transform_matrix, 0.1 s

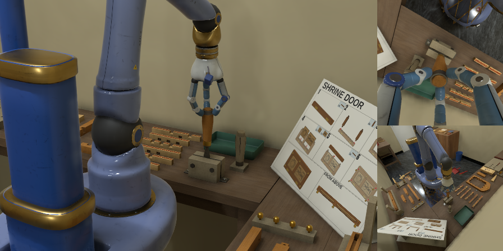R 420 -35 206, 3 -2 -100, 0 100 -2, 29, tips 0 -24 146, 17 10 147, -21 12 146. Base. Camera -808 -655 723, 81 45 -38, 49 -87 1
matrix: -1.000 -0.001 0.028 0.420 -0.001 1.000 -0.017 -0.035 -0.028 -0.017 -0.999 0.206; gripper: 0.029; thumb: 0.000 -0.024 0.146; index: 0.017 0.010 0.147; middle: -0.021 0.012 0.146
base: 0.000 0.000 0.000

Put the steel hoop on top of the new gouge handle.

matrix: -1.000 -0.001 0.028 0.420 -0.001 1.000 -0.018 -0.035 -0.028 -0.018 -0.999 0.206; gripper: 0.045; thumb: 0.000 -0.033 0.146; index: 0.028 0.016 0.147; middle: -0.029 0.017 0.146
